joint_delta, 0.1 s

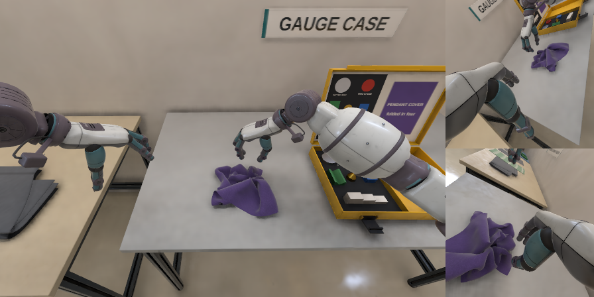R joints 75 44 -51 105 80 -69 -25, 686 -104 86, 0 1 -100, 30 95 2, 45, tips 22 26 153, 30 91 155, 6 91 155. L joints 67 79 -40 134 79 -61 10, 536 264 195, -1 0 -100, -74 67 1, 119, tips 21 14 152, 30 -130 153, 6 -130 155. Torso joints 453. Base. Head 0 45. Camera 211 0 592, 71 0 -70, 0 -100 0

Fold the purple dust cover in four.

R499501500501499501500498t500502500i500498500m500498500 Lt500500500i500500500m500500500 B500500500
